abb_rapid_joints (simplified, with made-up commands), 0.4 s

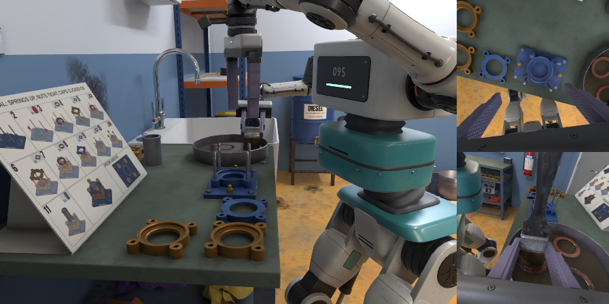R joints 105 136 -111 120 -39 79 -91, 231 -347 73, 37 82 -43, 92 -39 4, 50. L joints 117 2 -85 84 -63 98 -95, 367 -61 204, 0 0 -100, 0 -100 0, 128. Torso joints 304. Base. Camera 648 726 331, -28 -92 -27, -95 30 -2
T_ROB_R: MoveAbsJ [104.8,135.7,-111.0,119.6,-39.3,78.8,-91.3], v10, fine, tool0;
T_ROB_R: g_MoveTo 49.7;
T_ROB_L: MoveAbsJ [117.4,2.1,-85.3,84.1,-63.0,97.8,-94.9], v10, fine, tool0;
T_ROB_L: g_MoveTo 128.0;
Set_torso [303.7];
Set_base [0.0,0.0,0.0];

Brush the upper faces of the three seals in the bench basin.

T_ROB_R: MoveAbsJ [103.0,130.2,-110.9,116.5,-37.5,78.3,-86.8], v60, fine, tool0;
T_ROB_R: g_MoveTo 39.7;
T_ROB_L: MoveAbsJ [117.5,2.1,-85.2,84.3,-63.0,97.8,-94.8], v10, fine, tool0;
Set_base [0.1,-0.1,0.0];
